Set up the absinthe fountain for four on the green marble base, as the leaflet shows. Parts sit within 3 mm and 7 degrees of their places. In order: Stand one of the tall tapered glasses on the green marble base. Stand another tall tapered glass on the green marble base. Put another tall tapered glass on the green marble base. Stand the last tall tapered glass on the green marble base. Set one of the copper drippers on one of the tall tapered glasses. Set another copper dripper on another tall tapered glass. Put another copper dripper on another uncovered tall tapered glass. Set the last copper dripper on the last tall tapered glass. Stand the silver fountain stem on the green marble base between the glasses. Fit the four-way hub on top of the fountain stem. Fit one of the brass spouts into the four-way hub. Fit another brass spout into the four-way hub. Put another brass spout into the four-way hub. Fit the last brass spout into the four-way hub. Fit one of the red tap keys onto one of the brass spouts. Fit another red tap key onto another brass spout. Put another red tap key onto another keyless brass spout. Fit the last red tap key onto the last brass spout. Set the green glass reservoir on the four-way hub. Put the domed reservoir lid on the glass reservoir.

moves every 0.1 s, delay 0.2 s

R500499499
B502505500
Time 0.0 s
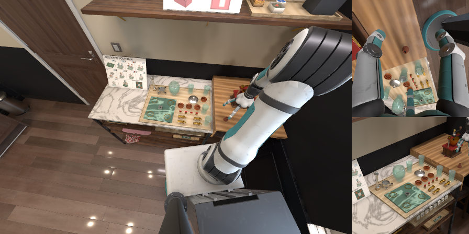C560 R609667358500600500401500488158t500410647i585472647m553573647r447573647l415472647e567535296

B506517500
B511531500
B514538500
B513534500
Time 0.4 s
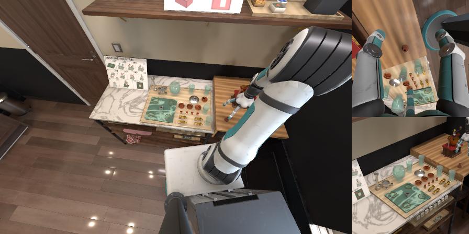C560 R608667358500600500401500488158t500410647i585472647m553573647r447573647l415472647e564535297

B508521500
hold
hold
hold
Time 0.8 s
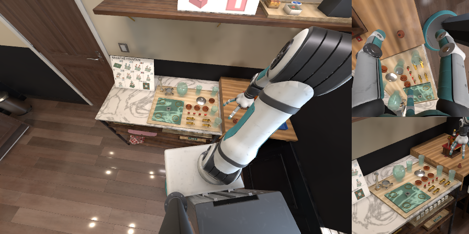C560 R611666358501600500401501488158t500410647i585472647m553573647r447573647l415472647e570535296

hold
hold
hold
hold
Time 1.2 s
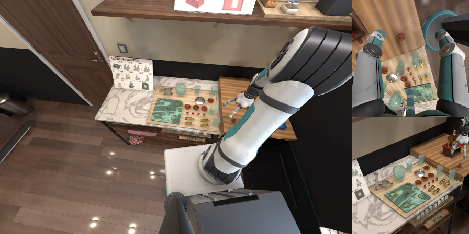C560 R609667358500600500401500488158t500410647i585472647m553573647r447573647l415472647e567535297

hold
hold
R498502499500502500500t500503500i497501500m498497500r502497500l503501500
R494506499500504500500t500507500i493502500m496494500r504494500l507502500
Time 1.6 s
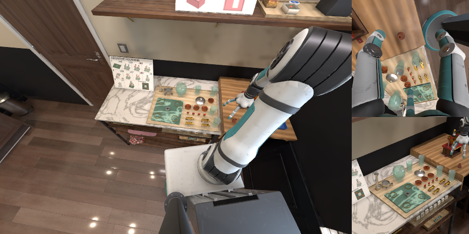C560 R609667358500600500401500488158t500410647i585472647m553573647r447573647l415472647e567535296

R490511500500507500500t500510500i491503500m494492500r506492500l509503500
R487515500500510500500t500511500i490503500m494492500r506492500l510503500
R487516500500512500500t500509500i490503500m494492500r506492500l510503500
R488514500500513500500t500507500i490503500m494491500r506491500l510503500
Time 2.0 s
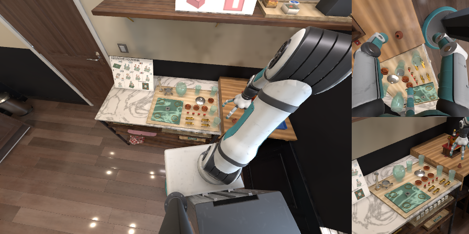C560 R606671359500600500400500499143t500420647i576475647m547564647r453565647l424475647e567536299

R489513500501513500500t500505500i490504500m494491500r506491500l510503500
R489513500501513500500t500505500i490504500m494491500r506491500l510504500
R489513500500513500500t500506500i490504500m493491500r507491500l510504500
R489512500500513500500t500507500i489503500m493491500r507491500l510504500
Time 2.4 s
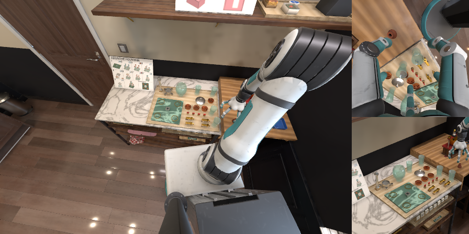C560 R601678359500600500402500518122t500428647i564479647m540554647r460554647l436479647e567538302

R489512499500512500500t500508500i489503500m493491500r507491500l511503500
R490512499500512500500t500508500i489503500m493491500r507491500l511503500
R490513500500513500500t500509500i489504500m493491500r507491500l511503500
R490513500500513500500t500509500i489504500m493490500r507490500l511504500
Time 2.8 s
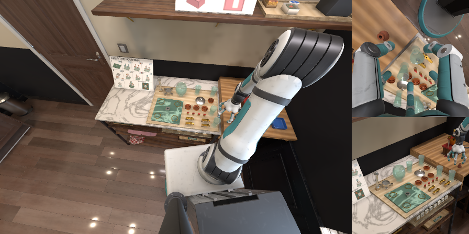C560 R596684359500600500407500537098t500437647i552483647m532544647r468544647l448483647e567540306

R490514500500513500500t500509500i495502500m497495500r503496500l505502500
R490515499501513500500t500509500i495502500m497495500r503495500l505502500
R490517499501513500500t500510500i496501500l504501500
R491518500500512500500t500501499i498500499m499498499r501498499l502501499
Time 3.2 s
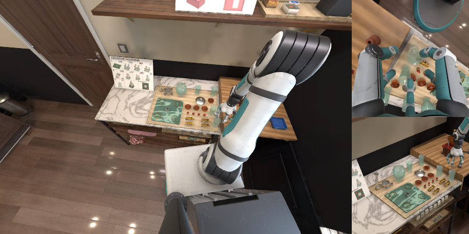C560 R591690360500600500416500555079t500448647i543486647m527536647r473537647l456486647e567542310

R493518500500509501500t500508498i488504497m492490497r508490497l512504497
R497517499500505500500t500502500i499500500m499499500r501499500l501500500
R499512499500502500500t500504500
R499507499t500501500i501500500m501501500r499501500l500500501
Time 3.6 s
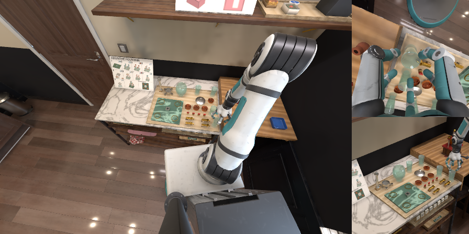C560 R589698360500600500425500566063t500456646i536488645m522530645r478530645l464488645e569546316

R500502499501500500500t500502500i502499500m502503500r498502500l498499500
hold
hold
hold
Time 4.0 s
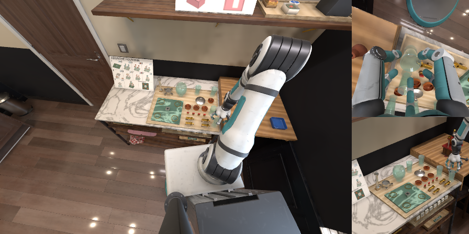C560 R588700360500600500425500566067t500457646i539487646m524533646r476533646l461487646e569547317

hold
R500499498
hold
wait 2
R500504499
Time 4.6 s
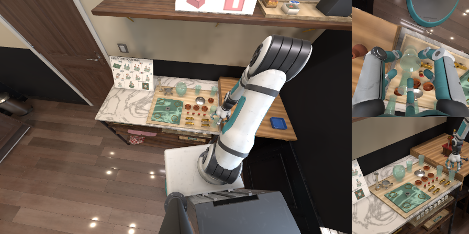C560 R588700360500600500425500566068t500458646i539487646m525534646r475533646l460487646e569547317

R500510499
R500515498
R500517499t500501500i499501500m499499500r501499500l501501500
R500514499t500504500i497501500m498497500r502497500l504501500
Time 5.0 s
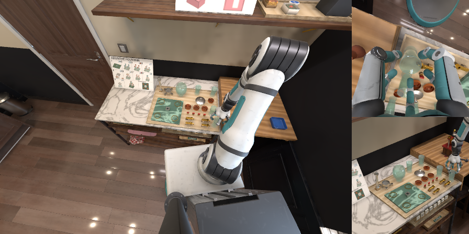C560 R588704360500600500425500566068t500458646i539487646m525534646r475533646l460487646e570550320

R500509499t500503499i496502499m497496499r503497499l504502499
Rt500500501i500500501m500500501r500500501l501500500
Rt500499500i501500500m500501500r500501500
Rt500503499i496501499m497496499r503496499l505501499
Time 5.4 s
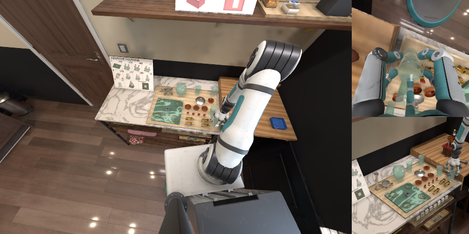C560 R588709360500600500425500566062t500460646i537488646m523531646r477531646l463488646e572553322

R500500499t500501500i499500500m499499500r501499500l500500501
Rt500504500i496501500m498497500r502497500l503501500
Rt500503501i497501501m498497501r502497501l503501501
Rt500504500l504502500
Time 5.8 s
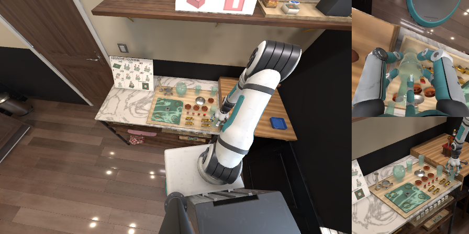C560 R588709360500600500425500566059t500461646i536488646m522530646r478530646l464488646e572553323

Rt500504500i496501500m498496500r503496500l504502500
Rt500505500i495502500m497496500r500501500l505502500
Rm499500500r499501500l500501500
Rt500502499i496501498m497497498r503496498l504501498
Rt500505498i491503496m494491496r508489496l510503496
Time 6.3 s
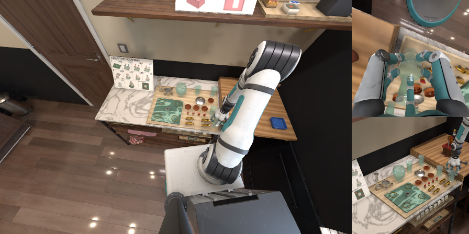C560 R588709360500600500425500566053t500467647i531490647m520528647r479529647l467490647e572553323

Rt500509496i486504494m490485493r511485494l516505493
Rt500510496i486505494r510487494
Ri486505494
Rm491488494
hold
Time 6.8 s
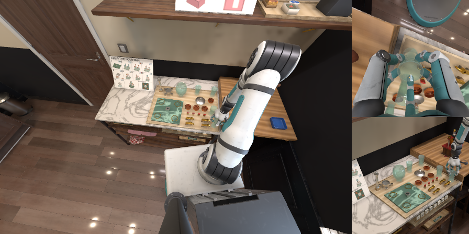C560 R588709360500600500425500566049t500467646i530489646m519526646r481526646l469490646e572553323

Rl515505494
hold
R500497499
R500491499
R498483499
R491475501
R480471502500501500500
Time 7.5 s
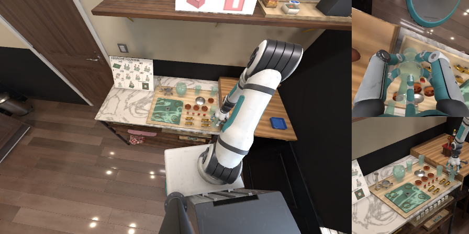C560 R588706360500600500425500566049t500467646i530489646m519526646r481526646l469490646e571551320

R466474505
R455481507
R449489509500501500500
R447494509
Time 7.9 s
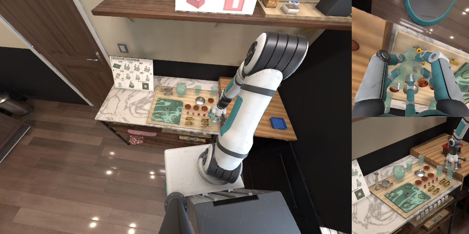C560 R575695363501600500425500567049t500467646i530489646m519526646r481526646l469490646e561544315

R446497509500501501500
R447498509500501501500
R447499509500502501500
R447499509i486506494r508488495l515504494
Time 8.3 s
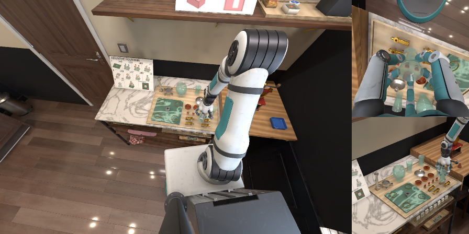C560 R551694367501600500427501568049t500467646i530489646m519526646r481526646l469490646e549543316

R447499509500501501500
R447499509500501501500
R447499509500502501500
R447498509
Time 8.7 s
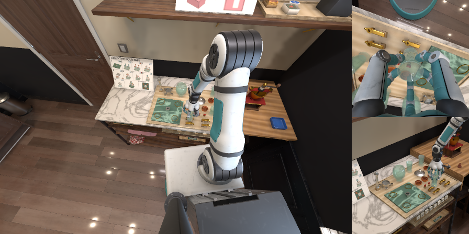C560 R528694371501600500428501570049t500467646i530490646m519526646r481526646l469489646e537545318

R447499509500501501500
R448499509500502501500
R448499509
R448498509
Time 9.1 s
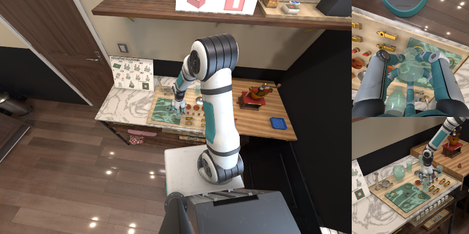C560 R505694376501600499430501572049t500467646i530490646m519526646r481526646l469489646e526549320

R448499509500501500500
R448500509
R449502509501501501500
R454504508501501501500
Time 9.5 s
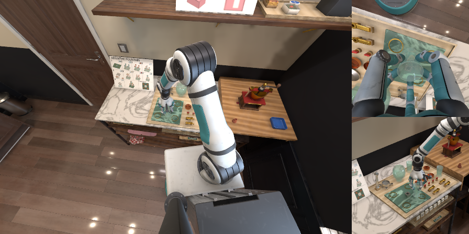C560 R481694380501600499431501573049t500467646i530490646m519526646r481526646l469489646e515555322

R465508506
R476511504
R489512502t500510496i486505494m492487494
R498510500
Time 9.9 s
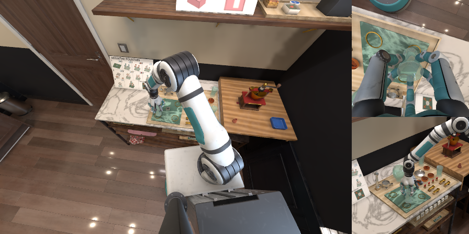C560 R465698383501600500432501573049t500467646i530490646m519526646r481526646l469489646e506563324

R502505499
hold
R501499499
hold
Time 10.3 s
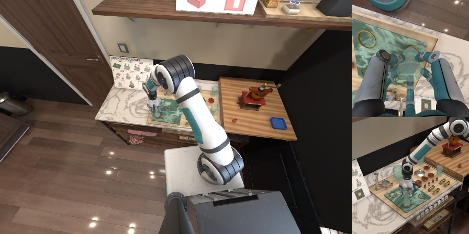C560 R464701384501600500432500573049t500467646i530490646m519526646r481526646l469489646e505565325

hold
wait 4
R501504499
R501509499
R501510499
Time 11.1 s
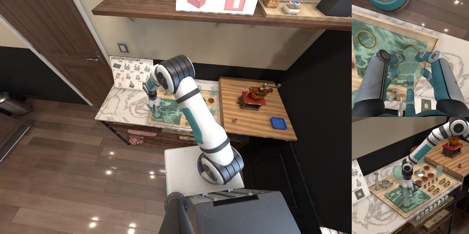C560 R464702384500600500432500573049t500467646i530490646m519526646r481526646l469489646e505566326

R501508499
R501504499
hold
hold
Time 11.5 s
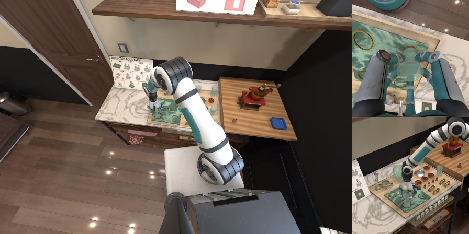C560 R464706384500600500432500573049t500467646i530489646m519526646r481526646l469489646e504568327

Rt500508497i489504496m494490496r507491496l511503496
Rt500503499i496501499m498497499r502497499l504501499
Rt500499500i501500500m500501500r499500500l499500500
Rr500501500
Rt500499500i501500500m500501500r500501500
Rt500499500m501500500r500501500l499500500
Rt500497500i503499500m502502500r498502500l497499500
Rt500493500i508498500m505506500r495506500l493498500
Rm504506500l493498500
Rr497504500
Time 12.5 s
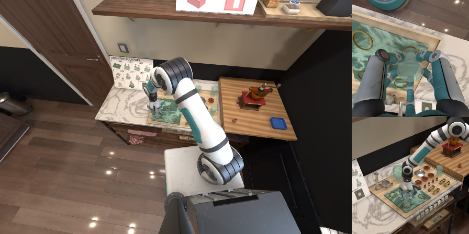C560 R464706384500600500432500573055t500464646i533488646m521528646r479529647l466488646e504568327

hold
hold
hold
hold
hold
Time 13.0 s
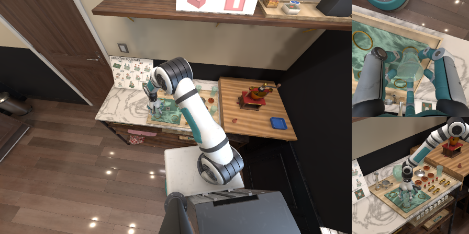C560 R464706384500600500432500573067t500458646i540487646m525533647r475534647l460487646e504568327

hold
R502499499
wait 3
R501491500
R502482500
R504476499
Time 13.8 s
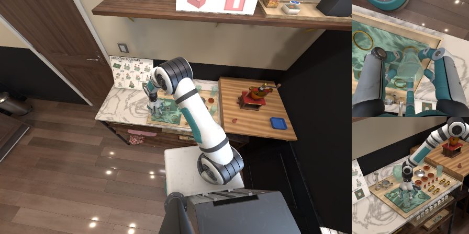C560 R464705384500600500432500573067t500458646i540487646m525533647r475534647l460487646e504567326

R509475499
R524480500
R540486501
R550492502
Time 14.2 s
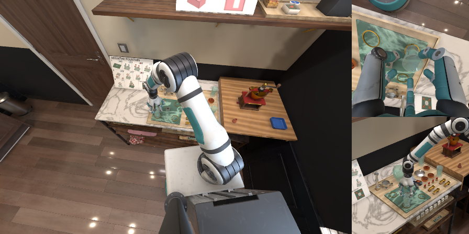C560 R469695384500600500432500573067t500458646i540487646m525534647r475534647l460487646e509560324

R554495502
R556497502
R556498502
R556499502
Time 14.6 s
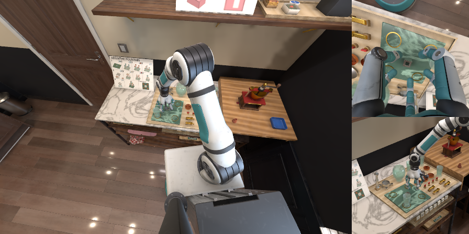C560 R491693385500600500432500573067t500458646i540487646m525534647r475534647l460487646e520554323

R555499502500501500500
R556499502
R556499502
R556499502
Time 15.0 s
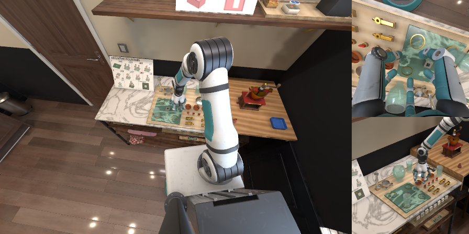C560 R515693386499600500432500574067t500458646i540487646m525534647r475534647l460487646e532551324

R556498502
R556498502
R555499502
R555500502
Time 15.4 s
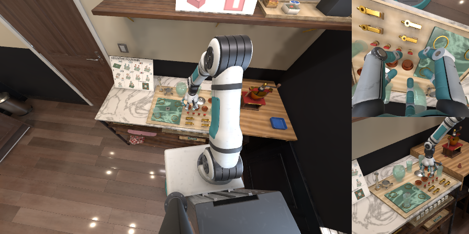C560 R539693387499600500432500574067t500458646i540487646m525534647r475534647l460487646e543550324

R556499502
R556499502
R555500502
R553502502
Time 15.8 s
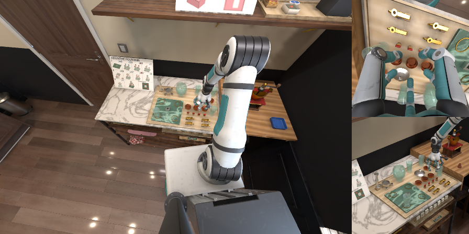C560 R560693388499600500432500574067t500458646i540487646m525534647r475534647l460487646e552550325

R549505501
R539509501
R526512500
R513513500
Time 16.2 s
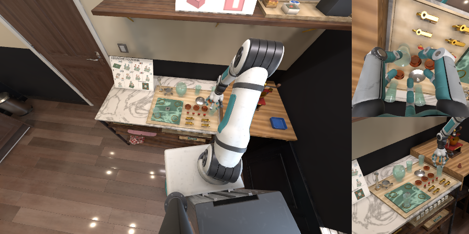C560 R583695389499600500432500574067t500458646i540487646m525534647r475534647l460487646e565554327

R504511499
R499506499
hold
hold
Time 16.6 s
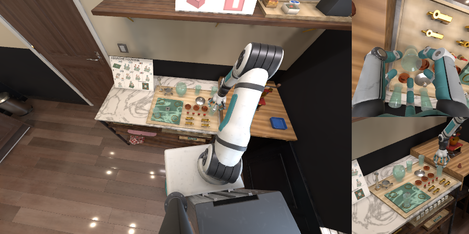C560 R587700389500600500432500574067t500458646i540487646m525534647r475534647l460487646e567557329

R500499499
hold
hold
hold
R499499499
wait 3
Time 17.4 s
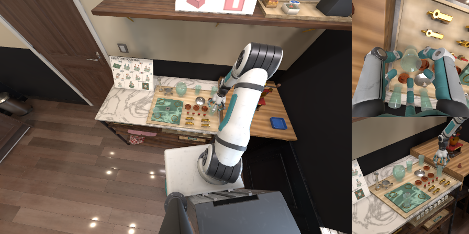C560 R587700389500600500432500574067t500458646i540487646m525534647r475534647l460487646e567558329

R500505499
R500510499
R500515499
R500517499t500501500i499501500m499499500r501498500l501501500
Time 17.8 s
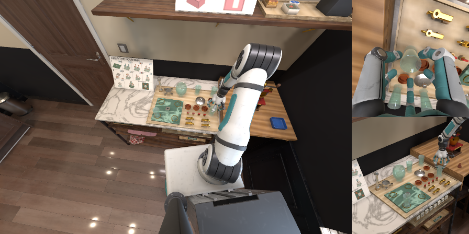C560 R587703389500600500432500574067t500458646i540487646m525534647r475534647l460487646e567559330

R500515499m499500500r501499500
R500509499t500503500i495502499m496496499r504495499l505502499
R500503499t500501500i499500500m499499500r501499500l501500500
R500500499
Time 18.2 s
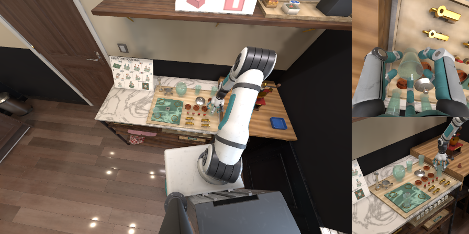C560 R586709389500600500432500574064t500460646i539488646m524533646r476532647l461488646e568563333

Rt500504499i495501499m497496499r503496499l505501499
Rt500501500i499500500m500499500r501499500l501500500
Rt500504500i496501500m498497500r503496500l504501500
Rt500503501i497501501m498497501l503501501
Rt500504501r503497501
Rt500504500i496501500m497497500r501500500l504502500
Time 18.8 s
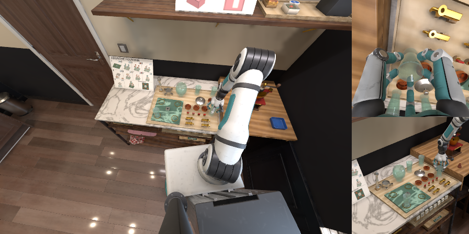C560 R586709389500600500432500574058t500462646i536488646m522530646r479529646l464488646e568563333

Rt500505500i495502500m497496500r500501500l505502500
Rt500501500i495502500m499499500l505502500
Rt500503499i497501499m498496499r503495499l503501499
Rt500507497i492503496m494491496r507490496l509502496
Rt500511495i486504493m490486492r510486493l515504493
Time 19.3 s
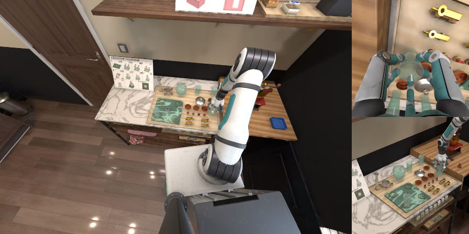C560 R586709389500600500432500574051t500467647i532490647m520527647r480528647l468490647e568563333

Rt500511495i485505493r510487493l515505493
Rm490487493
Rr509488494
Rm491487494
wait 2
R500492499
R498483499
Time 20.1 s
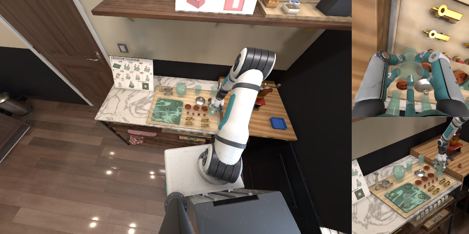C560 R586709389500600500432500574049t500468646i530490646m519526646r481526646l469490646e568563333

R492475498
R484471496
R470474494
R458480493
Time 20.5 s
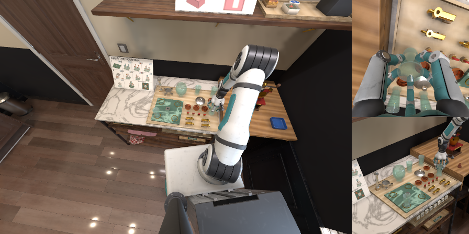C560 R585703389500600500432500574049t500468646i530490646m519526646r481526646l469490646e566559330

R451487492l515504494
R449493491
R449497490
R450498491
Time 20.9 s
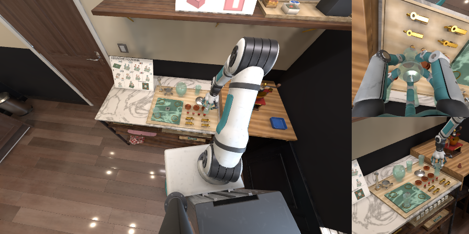C560 R566694386500600500433500574049t500468646i530490646m519526646r481526646l469490646e554550325

R449498491
R449499491
R450499491
R450499491
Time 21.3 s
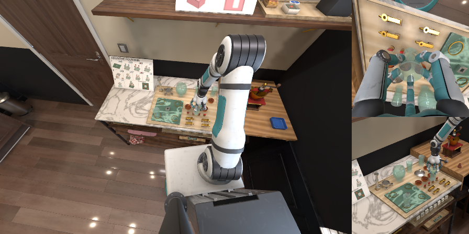C560 R543694383501600500433500574049t500468646i530490646m519526646r481526646l469490646e543548323

R450499491
R450500491
R453502492
R457505492
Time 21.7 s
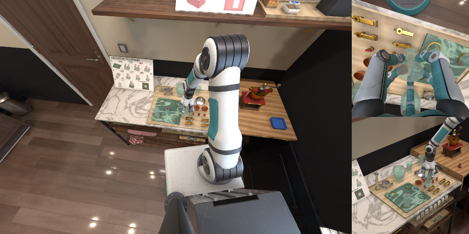C560 R524694380501600500433500574049t500468646i530490646m519526646r481526646l469490646e535548322

R468509493
R480512496
R491512498
R498510498
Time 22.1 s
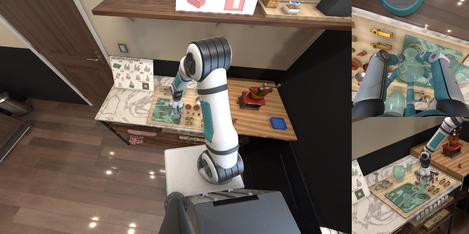C560 R504697377501600500433501574049t500468646i530490646m519526646r481526646l469490646e525552323

R502505499
Ri487505495l515503494
hold
hold
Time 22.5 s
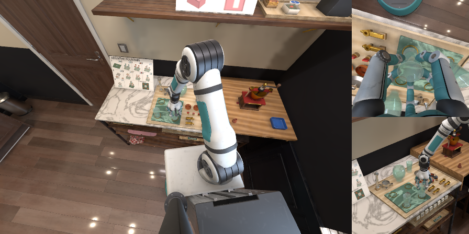C560 R503701376500600500432500574049t500468646i530490646m519526646r481526646l469490646e524554324

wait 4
R502503500
R502508500
R501510499
R501508499
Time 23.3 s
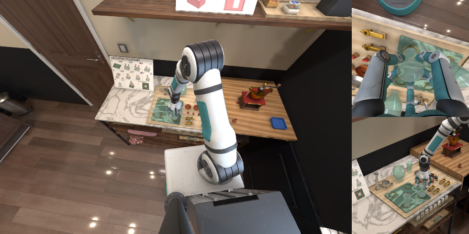C560 R503703377500600500432500574049t500468646i531490646m519526646r481526646l470490646e523555326

R501504499
hold
hold
Rt500508497i489504496m493490496r507491496l512503495
